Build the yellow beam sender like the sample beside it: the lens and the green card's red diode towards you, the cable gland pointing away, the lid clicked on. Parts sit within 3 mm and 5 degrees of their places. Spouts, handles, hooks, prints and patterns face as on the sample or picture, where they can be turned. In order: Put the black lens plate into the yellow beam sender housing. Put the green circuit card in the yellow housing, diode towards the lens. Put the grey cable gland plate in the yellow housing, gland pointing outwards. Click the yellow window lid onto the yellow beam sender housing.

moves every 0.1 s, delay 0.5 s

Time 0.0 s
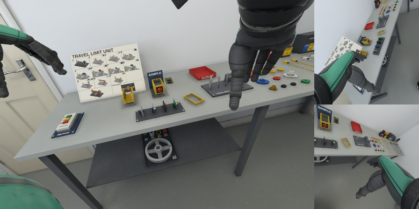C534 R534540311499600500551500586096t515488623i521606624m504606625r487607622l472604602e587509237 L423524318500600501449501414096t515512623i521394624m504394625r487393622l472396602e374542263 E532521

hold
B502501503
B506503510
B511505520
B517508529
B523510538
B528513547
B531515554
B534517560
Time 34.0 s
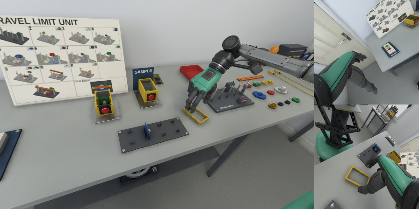C542 R545587344500600500421499439073t515503625i524591625m506591625r490540566l478539559e602532291 L378521225500600500536501407096t515512623i521394624m504394625r487393622l472396602e391540153 E479528

R500506500t500504500i500495500m500495500
R499510499i500494500m500495500
R499512499t500504500i500495500m500495500
R500510500t500504500i500495500m500495500
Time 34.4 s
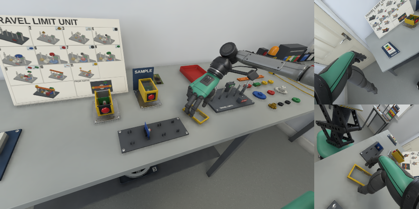C542 R545591344500600500421500438073t515503625i524591625m506591625r490540566l478539559e602533291 L378521225500600501536501407096t515512623i521394624m504394625r487393622l472396602e391540153 E479528

R500506500i500495500m500495500
Rt500504500i500495500m500495500
Rt500504500i500495500m500495500
R501499500t500504500i500495500m500495500
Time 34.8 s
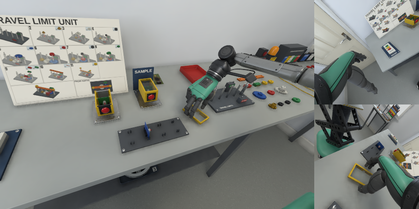C542 R545594344500600500421500439065t515506625i524585625m506586625r490540566l478539559e602533291 L378521225500600500536501407096t515512623i521394624m504394625r487393622l472396602e391540153 E479528

Rt500499500i499500500m501500500
Rt500514499i499494500m500495499r500500499l501500499
Rt501529495i499488498m500489497r500500497l501500497
R500498500t503539491i499482497m499483495
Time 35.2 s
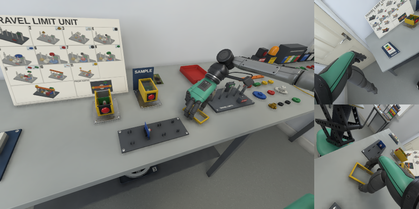C542 R545596344500600500421500438055t515510625i524580625m506580625r490540566l478539559e602534291 L378521225500600500536501407096t515512623i521394624m504394625r487393622l472396602e391540153 E479528

R500490500t503536491i499482496m499482495r500500497
R500479500t503538490i498478495m499479494r500500497l501500498
R498467500l501501498
R495459500500501500500r500500497l500501498
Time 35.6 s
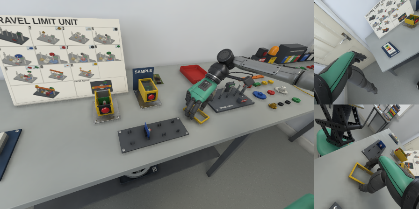C542 R545596344500600500421500439052t515511625i523578626m507578625r490540565l479539559e602534291 L378521225500600500536501407096t515512623i521394624m504394625r487393622l472396602e391540153 E479528

R483460499500502500500t504539489i498480495m499481494r500500497l500500498
R469467499499503500500e488486510
R457480500499504500500r500501498l500501498
R450491500500505500500
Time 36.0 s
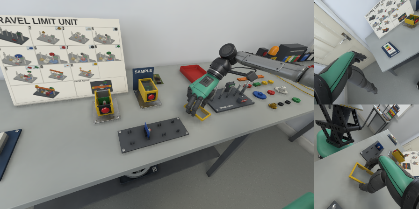C542 R545590344500600500421500439050t515513625i524577625m506577625r490540562l479540556e602533291 L378521225500600500536501407096t515512623i521394624m504394625r487393622l472396602e391540153 E479528

R447496499500505500500
R447496499500505500500r499501499l500501499e475493516
R447498500501505500500e473491515
R447498500501505501500e471493515
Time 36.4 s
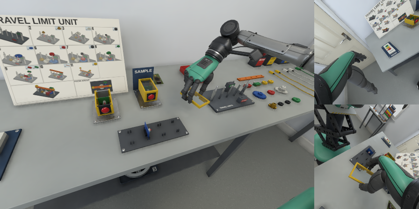C542 R535574344500600500419500441050t515512625i523577625m506577625r490540559l479540553e600529292 L378521225500600500536501407096t515512623i521394624m504394625r487393622l472396602e391539153 E479528

R447499500500505501500r500501499l500500499e470494513
R447499500500505501500e467496513
R447500499501505500500e464495512
R447501499501505500500e463497510
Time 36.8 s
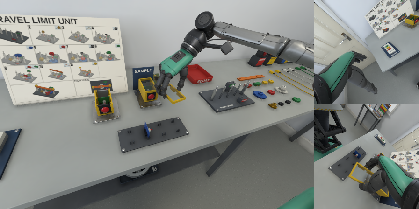C542 R513572343501600499415500447050t516512625i523577625m506577625r490541557l478542552e590525299 L378521225500600500536501407096t515512623i521394624m504394625r487393622l472396602e391539153 E479528

R447501500501506501500e461498509
R447501500501506501500e459499507
R449503500500505501500e459501504
R454505500500504501500e460501502
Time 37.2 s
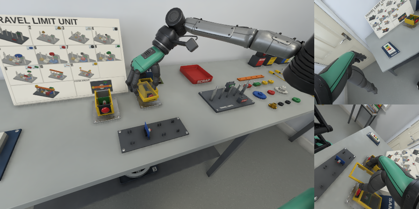C542 R493572343500600499412500453050t516512625i523577625m506577625r490542556l478542551e576523305 L378521225500600500536501407096t515512623i521394624m504394625r487393622l472396602e391540153 E479528

R468511500501503501500e473505501
R483515501
R494511501501501500500
hold
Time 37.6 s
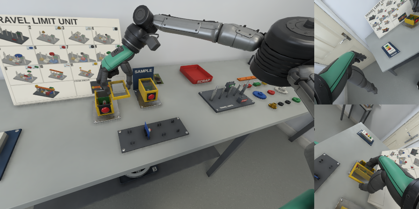C542 R467572342501600500408500461050t516512625i523577625m506577625r490542556l478542551e559521309 L378521225500600500536501407096t515512623i521394624m504394625r487393622l472396602e391540153 E479528

hold
Rt502539489r500501499
R501500500500500501500
R501503500
